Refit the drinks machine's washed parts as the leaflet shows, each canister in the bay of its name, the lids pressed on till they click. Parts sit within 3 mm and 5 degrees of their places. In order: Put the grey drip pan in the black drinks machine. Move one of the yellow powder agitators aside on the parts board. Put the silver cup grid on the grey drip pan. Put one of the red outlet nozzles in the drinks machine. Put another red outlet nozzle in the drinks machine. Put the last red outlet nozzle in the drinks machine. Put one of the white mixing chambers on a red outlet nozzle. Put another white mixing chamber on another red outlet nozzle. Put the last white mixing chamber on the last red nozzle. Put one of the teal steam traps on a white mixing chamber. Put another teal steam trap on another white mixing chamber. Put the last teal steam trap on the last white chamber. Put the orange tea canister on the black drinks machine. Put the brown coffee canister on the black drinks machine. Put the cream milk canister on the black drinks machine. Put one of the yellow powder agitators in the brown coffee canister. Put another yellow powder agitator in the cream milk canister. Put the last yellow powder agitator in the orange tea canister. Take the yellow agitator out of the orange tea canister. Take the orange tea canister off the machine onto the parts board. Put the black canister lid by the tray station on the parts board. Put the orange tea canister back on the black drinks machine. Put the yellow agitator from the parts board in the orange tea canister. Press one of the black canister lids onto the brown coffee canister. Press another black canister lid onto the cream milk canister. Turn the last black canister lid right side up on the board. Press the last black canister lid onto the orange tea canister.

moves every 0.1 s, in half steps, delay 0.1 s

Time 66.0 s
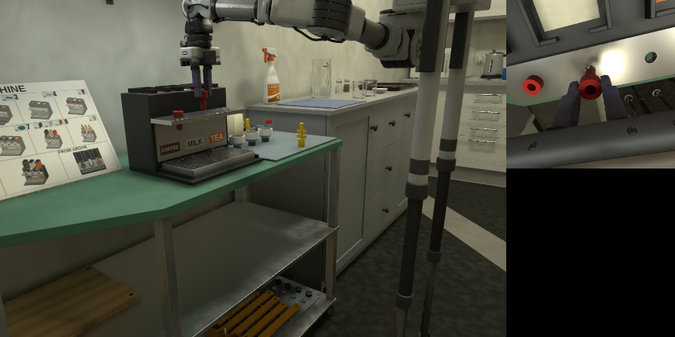C516 R462524520499600500561500579027e542477480

R500536500
R501538502
R501534502
R501528502
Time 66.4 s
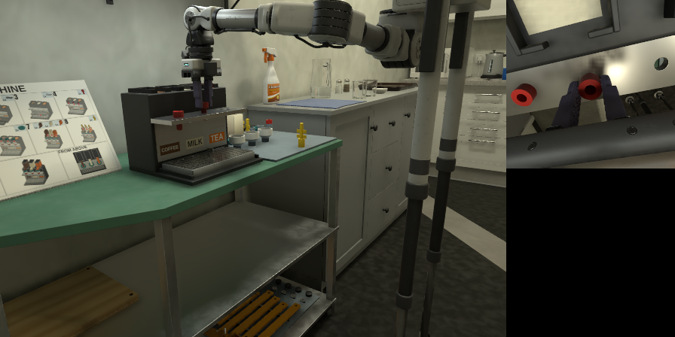C516 R462531520499600500561501579027e542481479

R501516502
hold
hold
R501500502500500500513
hold
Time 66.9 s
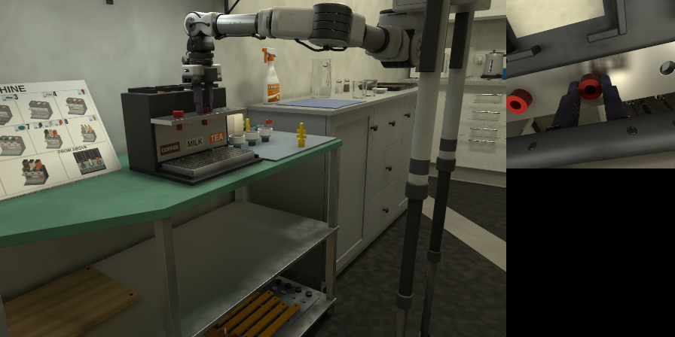C516 R462533520499600500561501579027e542482478

hold
hold
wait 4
R499500498
hold
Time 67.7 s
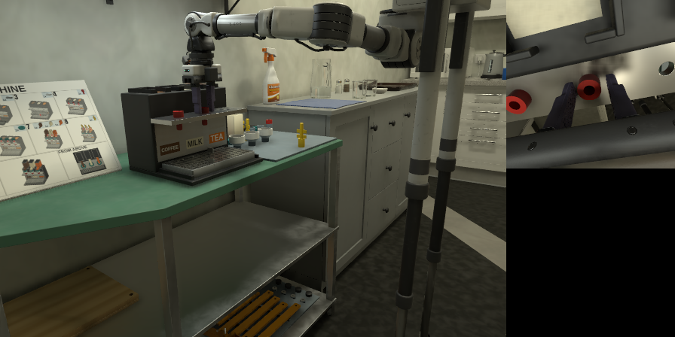C516 R462533520499600500561501579040e542482478

hold
hold
R500480500
R502462503
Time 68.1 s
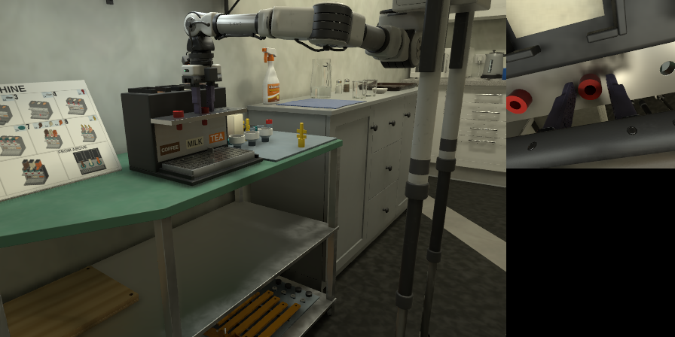C516 R462533520499600500561501579040e542482478

R519454526
R538464552500500500503
R552476572
R558486582
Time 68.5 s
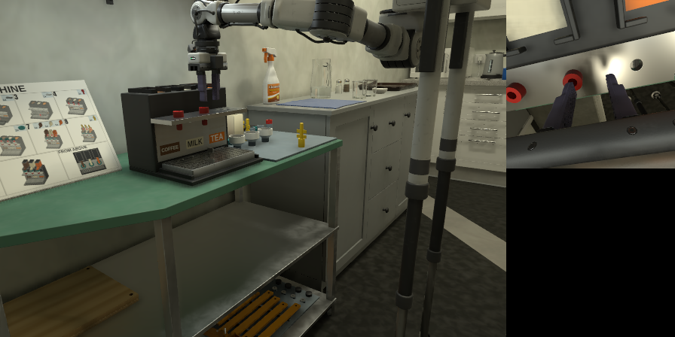C516 R469524529498600500561501579040e543476479

R560496588
R560502590
R558506591501500497500
R554510592
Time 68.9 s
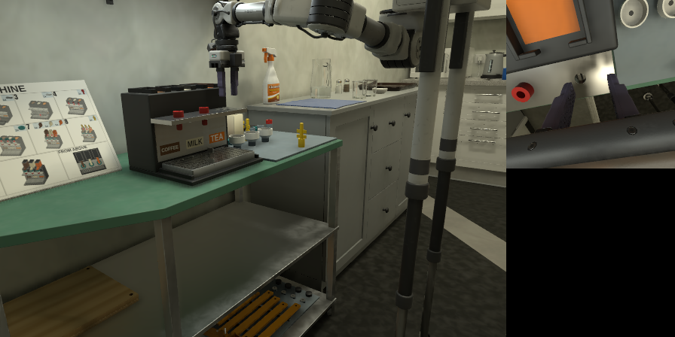C516 R480524545498600500561501579043e542475480

R548516594
R544522595e465510540
R540528597
R536530597
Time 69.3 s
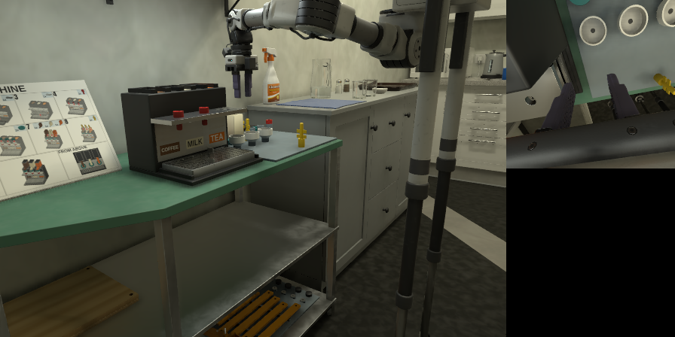C516 R490529568499600500561500579043e535475490

R532528599
R528528599
R526526600
R526524600
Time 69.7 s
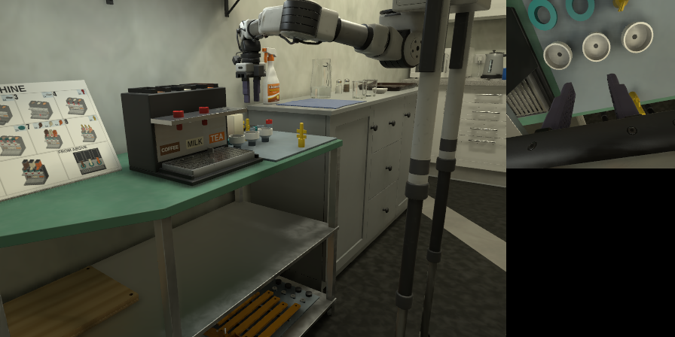C516 R496535589499600500561500579043e526476504

R527522602500500500500
R524524601
R523526602
R523526602
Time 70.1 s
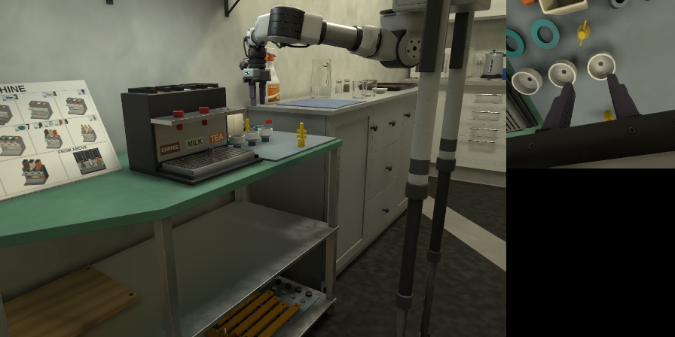C516 R501540610500600500561501579043e520478523

R524526601
R524528601
R523528602500500500500
R523528602
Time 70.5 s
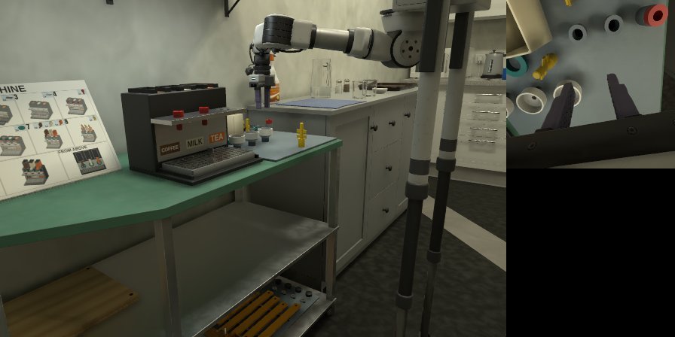C516 R506545632500600500561500579043e518481543

R522528600
R522528597
R518524582
R514518561
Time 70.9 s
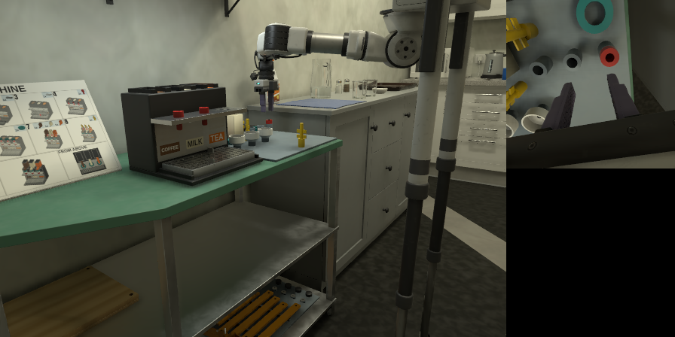C516 R510550650500600500561500579043e519485559

R505508534
hold
R500500500
hold
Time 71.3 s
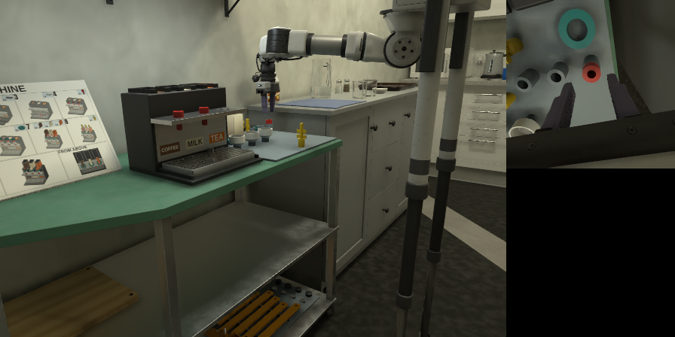C516 R511552656500600500561500579043e521486567

R500504500
R500522500
R500542500
R500554500
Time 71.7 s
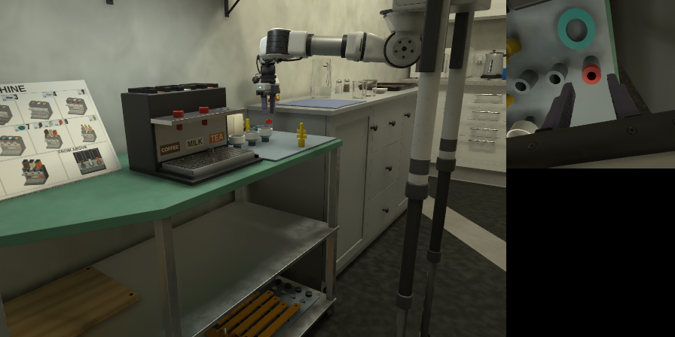C516 R512555656500600500561500579043e521487567

R500550500
R502530499
hold
R500500500
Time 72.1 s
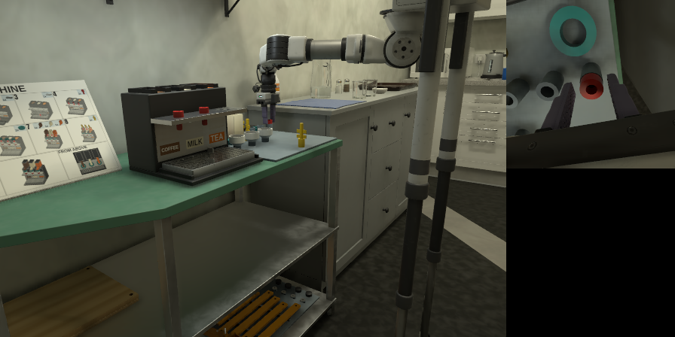C516 R512563656500600500561500579043e521492568

R500500500500500500460
R500500500499500498460
R500500500499500498460
R500500500500500500460
hold
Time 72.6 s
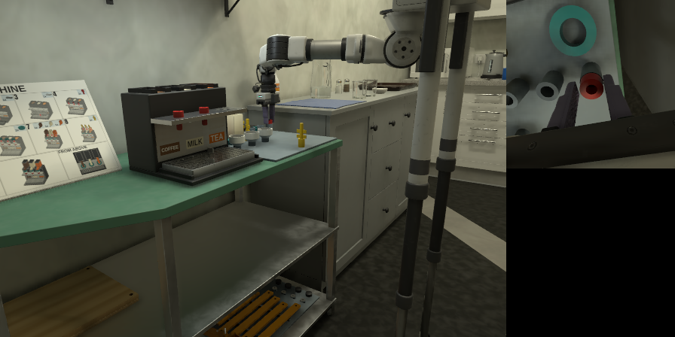C516 R512563656500600500561500579027e521492568

hold
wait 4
R498482501
R498462501
R498446501
